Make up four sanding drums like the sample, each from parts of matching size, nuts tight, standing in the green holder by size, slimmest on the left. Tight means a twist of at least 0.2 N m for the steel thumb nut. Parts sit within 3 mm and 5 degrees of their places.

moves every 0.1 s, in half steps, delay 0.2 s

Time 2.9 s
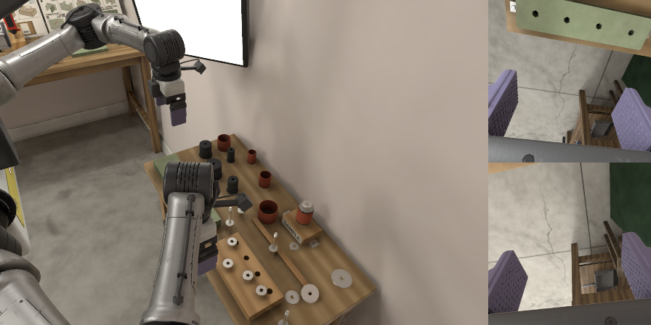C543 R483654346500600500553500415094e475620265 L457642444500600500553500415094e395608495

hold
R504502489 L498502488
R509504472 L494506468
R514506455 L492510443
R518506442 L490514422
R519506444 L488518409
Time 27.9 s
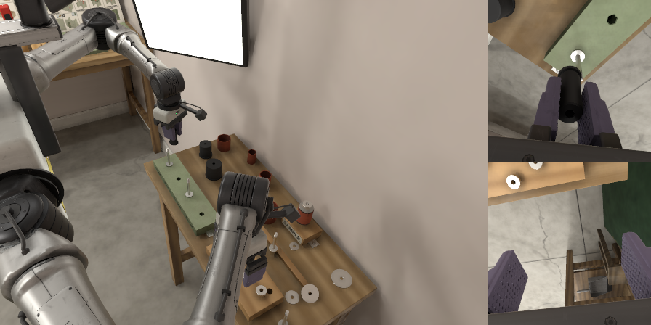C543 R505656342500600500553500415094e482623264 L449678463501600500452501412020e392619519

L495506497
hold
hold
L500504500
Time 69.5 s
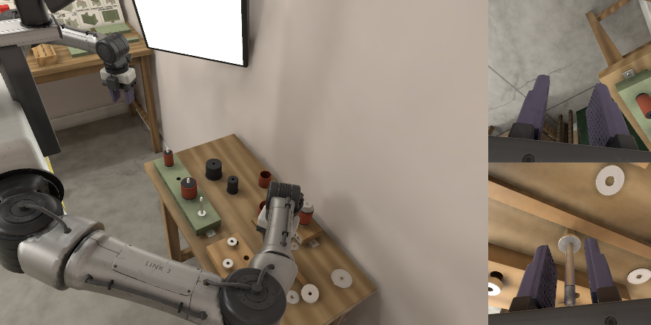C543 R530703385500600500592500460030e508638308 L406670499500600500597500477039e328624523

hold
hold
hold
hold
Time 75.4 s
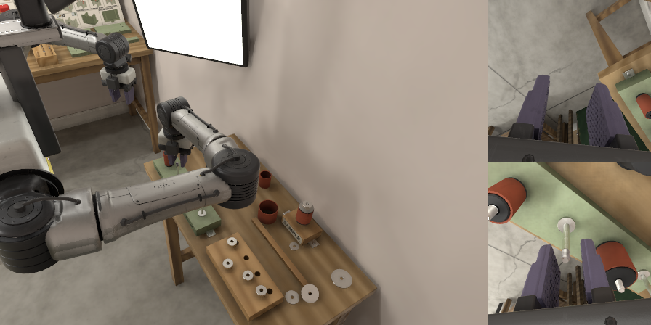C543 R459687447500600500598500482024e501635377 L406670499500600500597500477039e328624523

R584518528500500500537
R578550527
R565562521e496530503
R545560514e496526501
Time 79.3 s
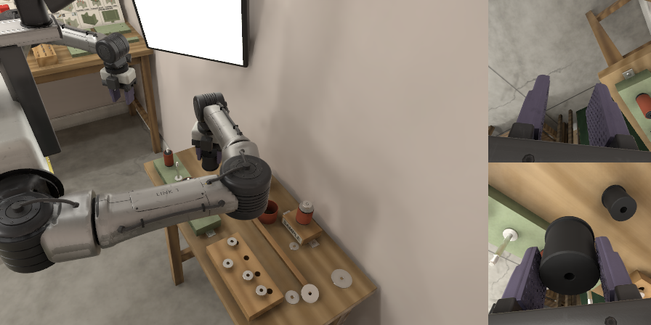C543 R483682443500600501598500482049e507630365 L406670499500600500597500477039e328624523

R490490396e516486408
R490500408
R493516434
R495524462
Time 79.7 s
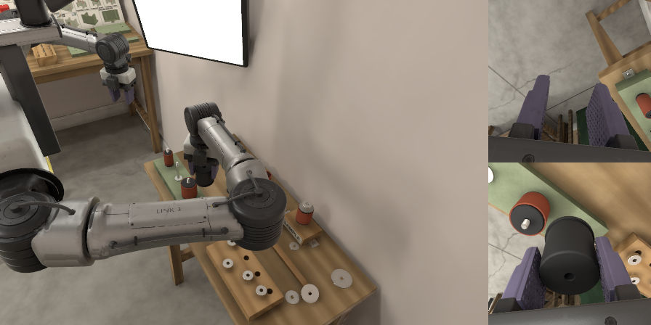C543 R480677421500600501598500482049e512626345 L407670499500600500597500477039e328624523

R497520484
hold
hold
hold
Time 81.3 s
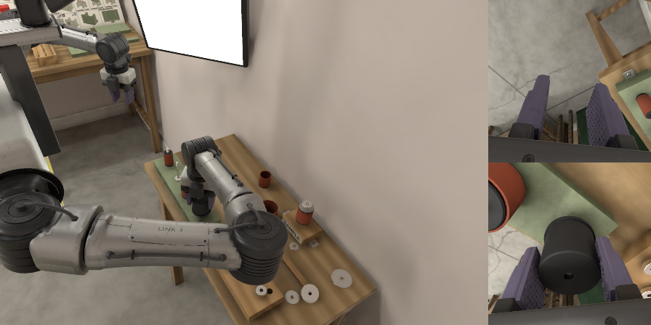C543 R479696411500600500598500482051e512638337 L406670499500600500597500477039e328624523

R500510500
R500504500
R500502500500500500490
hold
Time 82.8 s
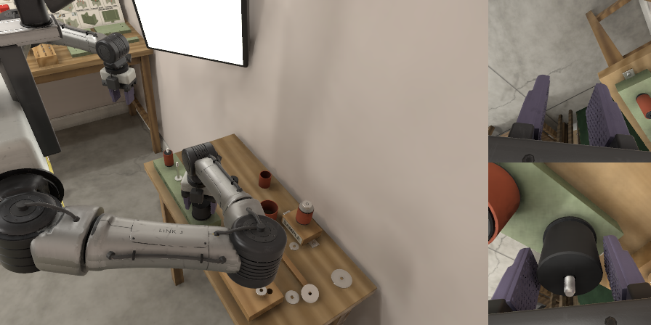C543 R479699411500600500598500482062e511640337 L406670499500600500597500477039e328624523

R507432507500500500485e504458501
R513412518e504446510
R527422538e502454522
R545458561e497474543
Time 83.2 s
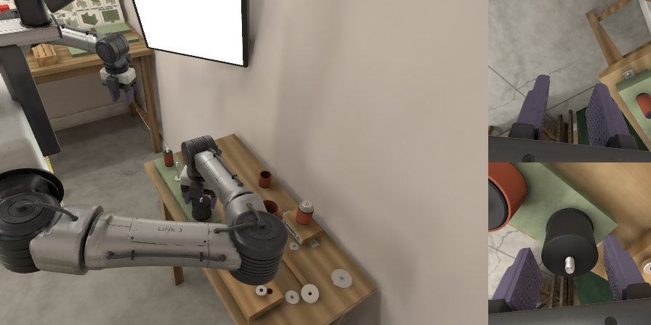C543 R479692411500600500598500482062e512635337 L406670499500600500597500477039e328624523

R556502576e495502552
R559536579e491518563
R554556574
R548562565502500498500
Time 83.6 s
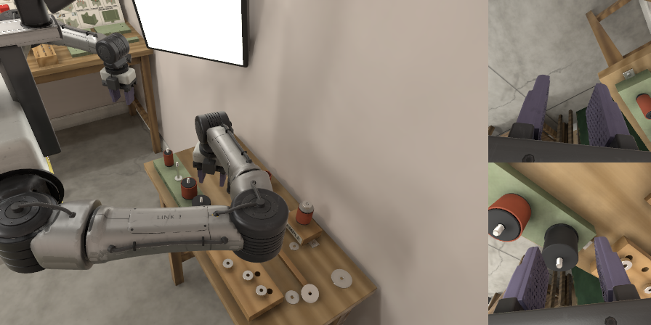C543 R488682423499600500598501482047e512630345 L406670499500600500597500477039e328624523

R539556550
R526548532
R513532518
R505516507
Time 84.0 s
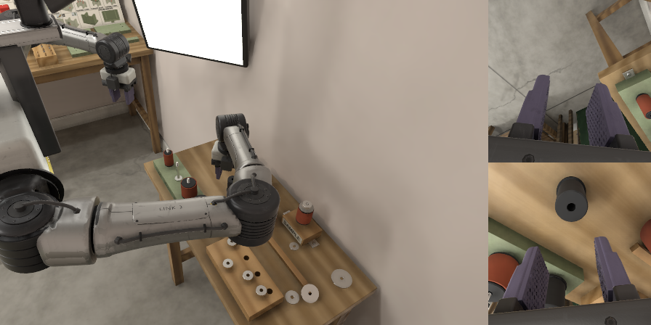C543 R498693436500600500598500482047e509636356 L406670499500600500597500477039e328624523

hold
R500502500
hold
hold
R502510512
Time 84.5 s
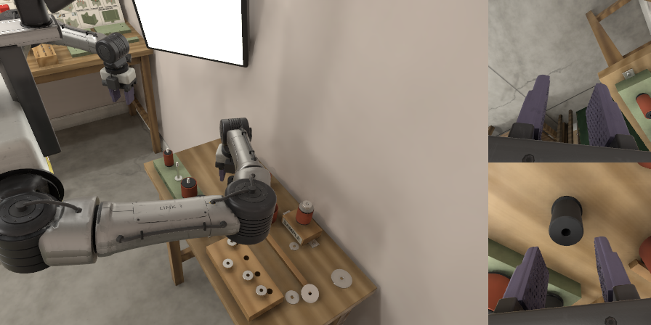C543 R500697439500600500598500482047e508638358 L407670499500600500597500477039e328624523

R504522524
R502534524
R500540514
R501536504
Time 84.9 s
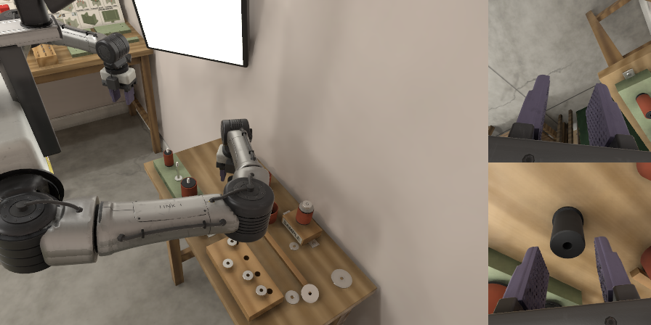C543 R501701442500600500598500482047e507640361 L407670499500600500597500477039e328624523

R502526500
R502514500
hold
hold
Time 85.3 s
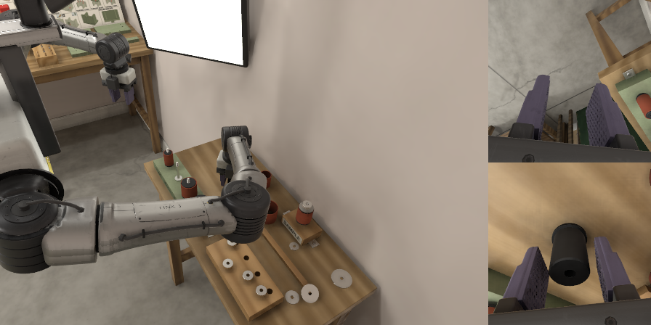C543 R501707443500600500598500482047e506644363 L406670498500600500597500477039e328624523

R500500500500500500479
hold
hold
hold
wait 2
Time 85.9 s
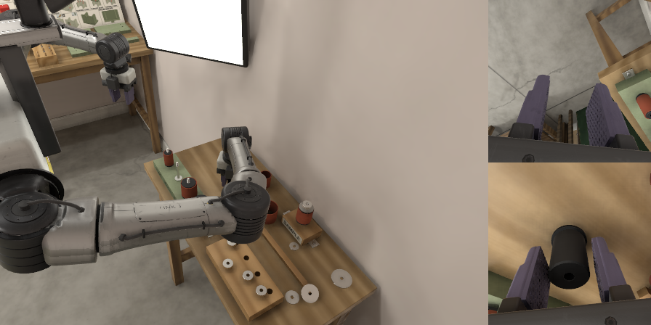C543 R501708443500600500598500482038e506644363 L406670499500600500597500477039e328624523

hold
hold
R498474500e504480499
R496446501500500500494e506466501
R492418501e508452499
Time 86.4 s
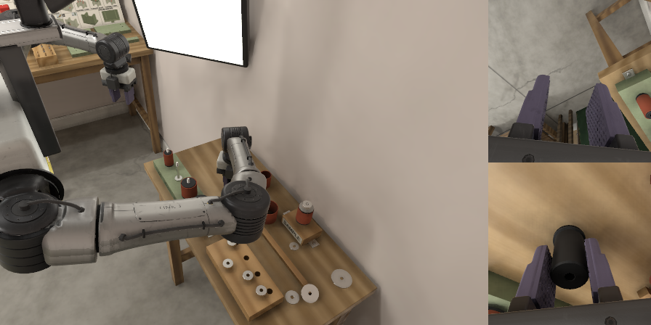C543 R501708443500600500598500482031e506644363 L406670499500600500597500477039e328624523

R478406502
R458404503
R440416502
R420434506
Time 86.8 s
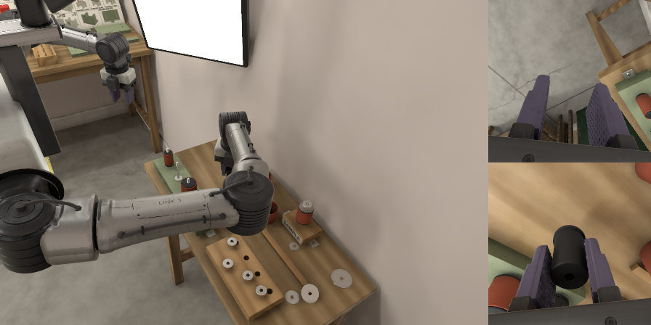C543 R499692443500600501598500482031e507635362 L407670499500600500597500477039e328624523

R406452506
R394470508e487480539
R394484506e481484544
R402498507
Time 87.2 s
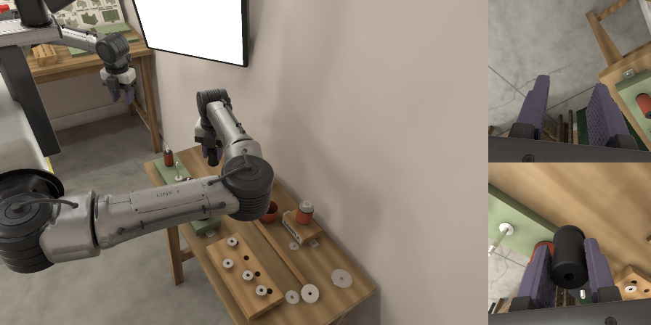C543 R483678444501600500598500482030e507628366 L407670499500600500597500477039e328624523

R414510505
R440522502
R466530502
R488520500
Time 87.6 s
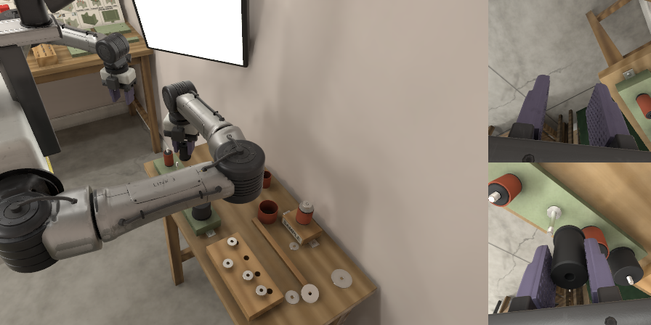C543 R462676446501600500598499482030e503627375 L406670499500600500597500477039e328624523

hold
hold
R500504502
R500510502
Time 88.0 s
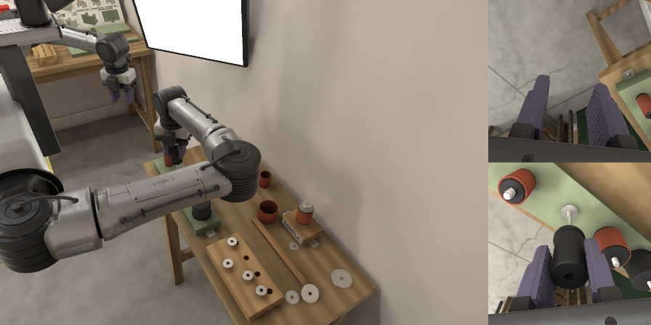C543 R457680446500600500598500482030e501630377 L407670499500600500597500477039e328624523

R500512500
R500514500
R500522500
R500534500
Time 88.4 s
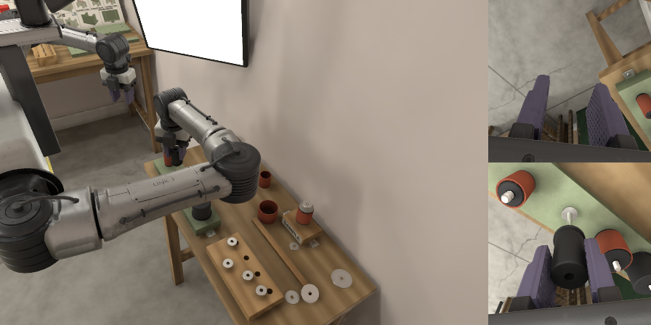C543 R457682446500600500598500482030e501631377 L406670499500600500597500477039e328624523

R500544500
R500550500
R500550500
R500542500
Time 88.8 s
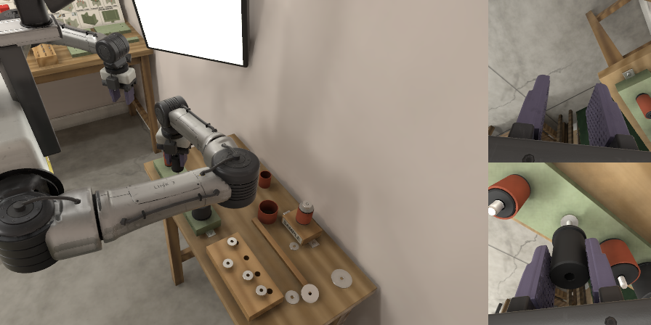C543 R457690446500600500598500482032e501635378 L406670499500600500597500477039e328624523

R500530500500500500490e498512500
R500518500e498502502
R500510500
hold
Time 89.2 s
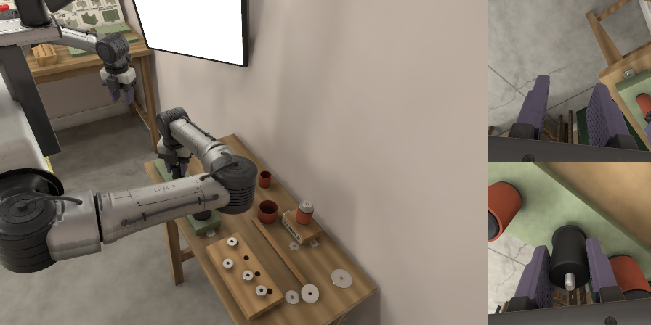C543 R457698446500600500598500482033e500640378 L406670499500600500597500477039e328624523

R500502500
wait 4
R500502500500500500510
hold
hold
hold
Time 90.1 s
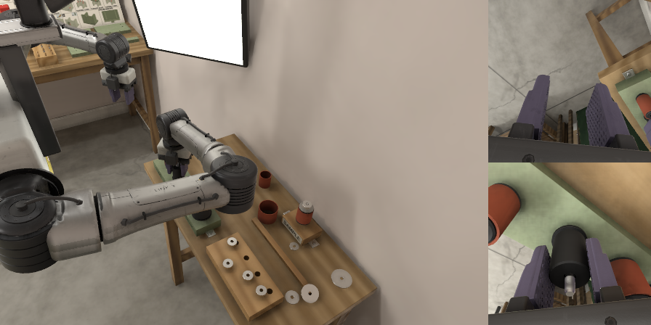C543 R457699446500600500598500482033e500640378 L406670499500600500597500477039e328624523

R500486500500502500500
R500460500500506500500
R508432497500516500500
R521412492500528500500
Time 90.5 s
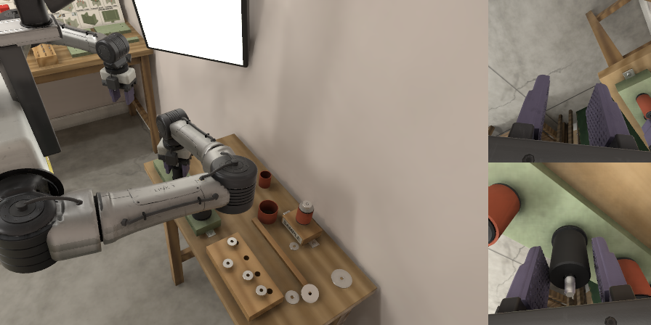C543 R457698446500600500598500482043e500640378 L406670499500600500597500477039e328624523

R545424480500534500529
R573456467500536500500
R594490457498538500500
R600512454498538500500e528498426
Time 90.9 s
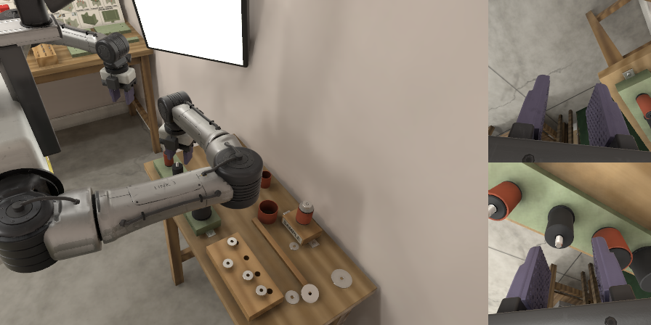C543 R464682443500600500592500462045e505631370 L406670499500600500597500477039e328624523

R598524456500538500500
R598528456500538500500
R600528454500538500500
R600528456500538500500
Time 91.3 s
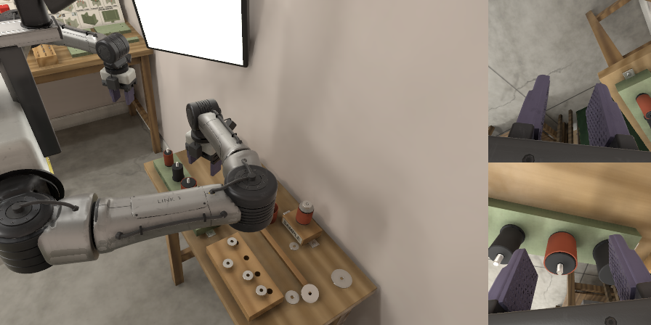C543 R482683435500600500580500440072e509631358 L406670499500600500597500477039e328624523

R598528456500538500500
R598528456500538500500e506508450
R594528457500536498500e504502455
R588528460500534498500
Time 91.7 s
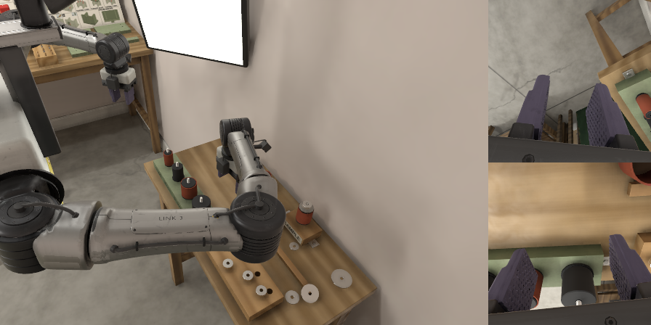C543 R503690425499600500560500420072e511635344 L407670499500600500597500477039e328624523

R570530470500528498500
R543530480500520500500
R521526492500512500500
R508514497
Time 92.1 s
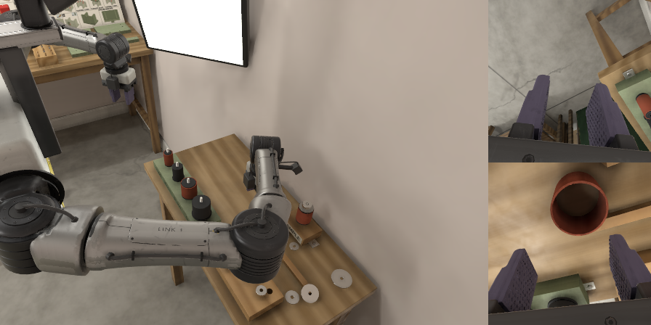C543 R521695417500600500539500408072e512636337 L407670498500600500597500477039e328625523

hold
hold
hold
R511510504
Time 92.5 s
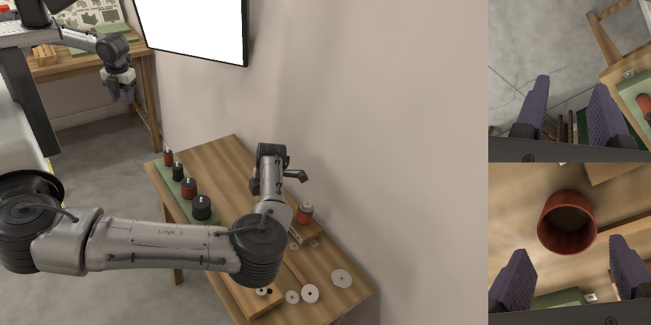C543 R524699415500600500534500406072e512638336 L407670499500600500597500477039e328625523

R524520508
R522534508
R511540506
R502536502
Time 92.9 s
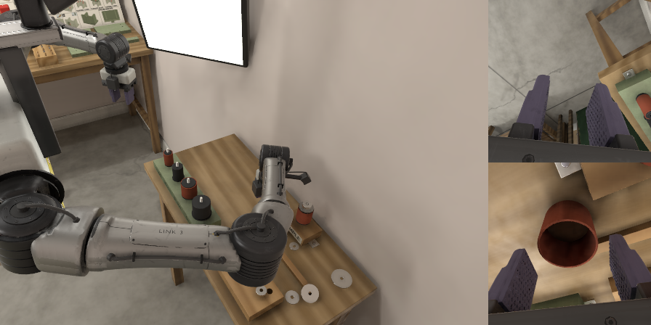C543 R527702416500600500534500406072e512639338 L407670499500600500597500477039e328625523

R500526498
R500514500
hold
hold
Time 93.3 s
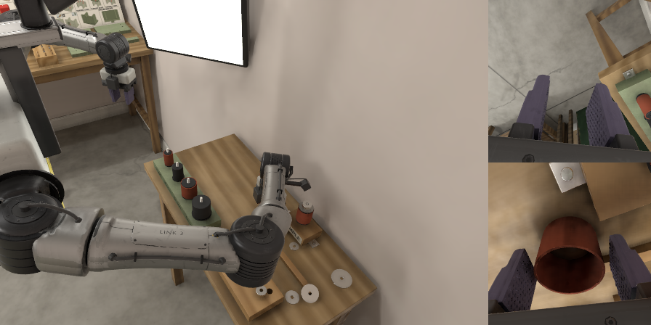C543 R528709417500600500534500406072e511643339 L406670499500600500597500477039e328625523

R500498500500502500480
hold
hold
hold
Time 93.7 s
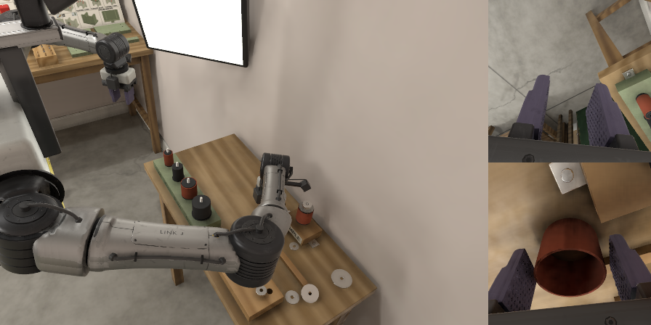C543 R528709417500600500533500406072e511644339 L406670499500600500597500477039e328625523

hold
R500502500500500500493
hold
hold
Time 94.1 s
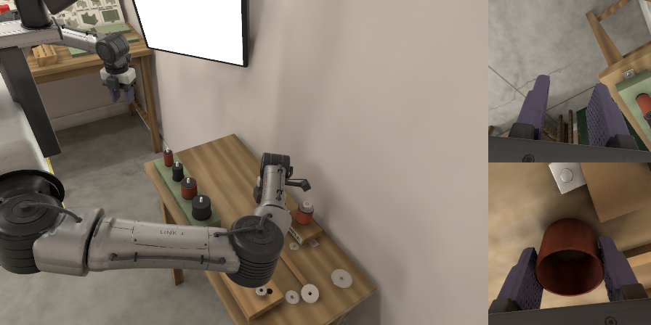C543 R528709417500600500533500406055e511644339 L406670499500600500597500477039e328625523

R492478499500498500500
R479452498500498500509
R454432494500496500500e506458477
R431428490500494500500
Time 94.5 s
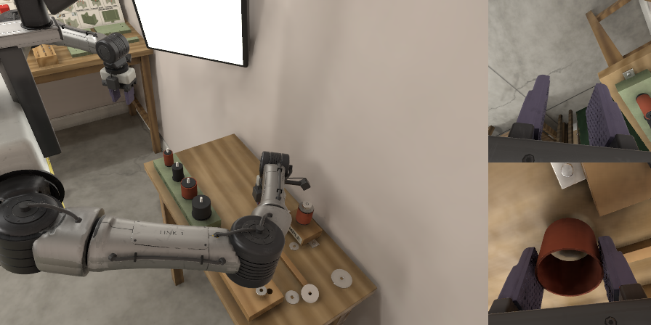C543 R527706417500600500534500406054e511643339 L406670499500600500597500477039e328625523

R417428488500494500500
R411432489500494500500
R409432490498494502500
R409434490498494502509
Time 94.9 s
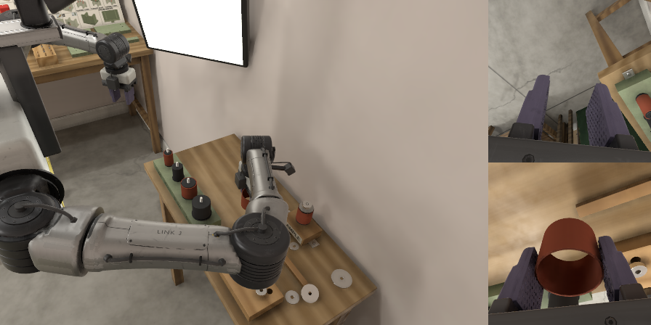C543 R512691415501600500537500407055e512635334 L407670499500600500597500477039e328624523

R405442488500492500500
R402456487500492500509e502472510
R410492487498494502500
R425524491498496502500
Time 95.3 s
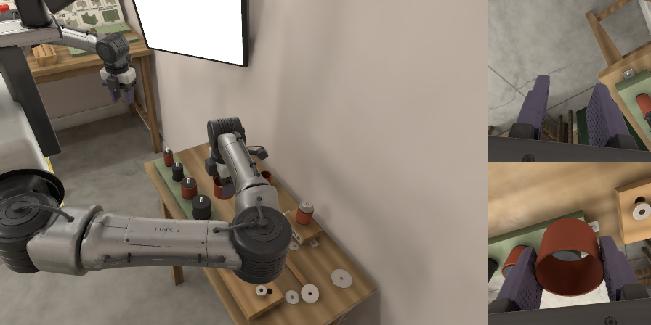C543 R492678413501600501542500409056e512629333 L407670499500600500597500477039e328624523

R453544496500496502500
R480542500
R496526499500498500500
hold
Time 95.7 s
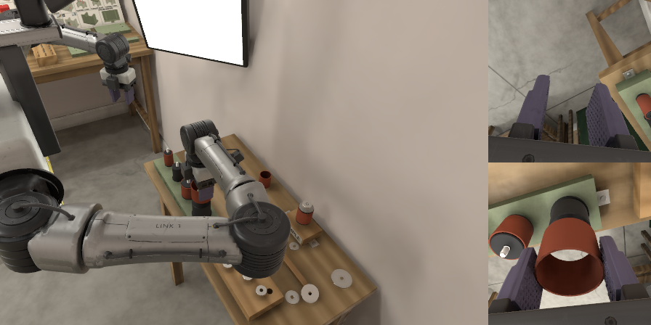C543 R479683411500600500545500411056e512630336 L406670499500600500597500477039e328624523

R500500500
hold
R500502500
R500506500
R502510500
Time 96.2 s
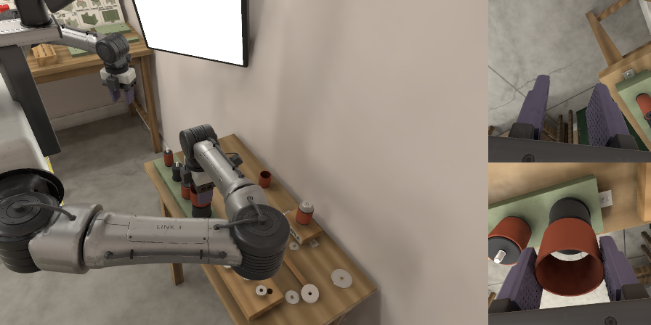C543 R479685411500600500546500411056e512632337 L406670499500600500597500477039e328624523

R500510500
R500510500
R500510500
R500510500
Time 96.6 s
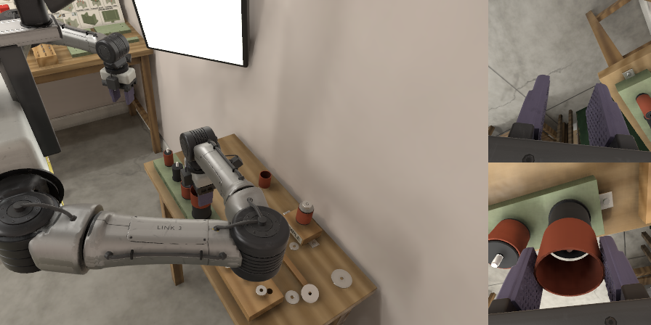C543 R479687411500600500546500411056e512634337 L406670499500600500597500477039e328624523

R500516500
R500524500
R500534500
R500538500
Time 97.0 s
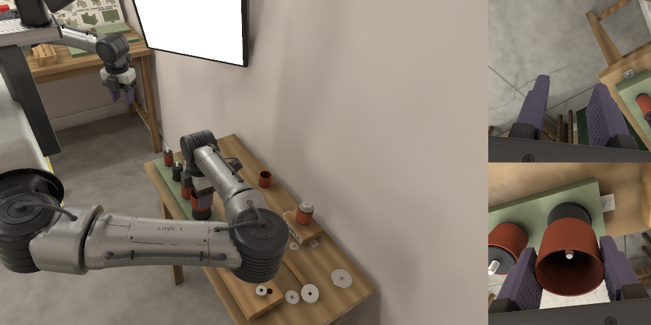C543 R479690411500600500546500411056e512635337 L407670499500600500597500477039e328624523

R500536500
R500532500
R500526500
R500518500
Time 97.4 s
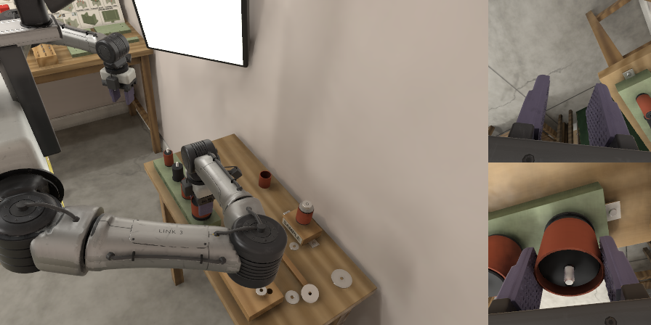C543 R479698411500600500546500411056e511639337 L406670499500600500597500477039e328624523

R500510500
hold
hold
hold
